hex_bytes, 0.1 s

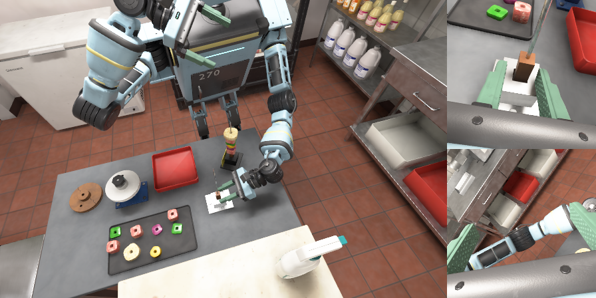R -28 285 529, 88 45 -13, -33 41 -85, 110. L -46 765 334, -87 43 -23, -25 1 97, 36. Base. Camera 824, -4 81 58, 100 5 0

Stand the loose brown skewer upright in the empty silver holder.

8008008008008008000008008008008008008009A0800800800
